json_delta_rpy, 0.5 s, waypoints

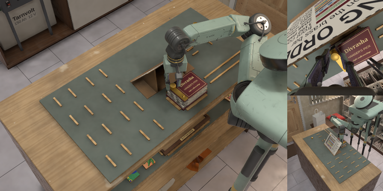R 540 26 104, 0 0 -100, -65 -76 0, 33. Base. Camera 20 752 1198, 41 -44 -80, -73 -68 -1

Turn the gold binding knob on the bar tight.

{"arm": {"position": {"x": -0.1, "y": 0.2, "z": -0.2}, "rotation": {"roll": -0.2, "pitch": -0.1, "yaw": 59.0}}}
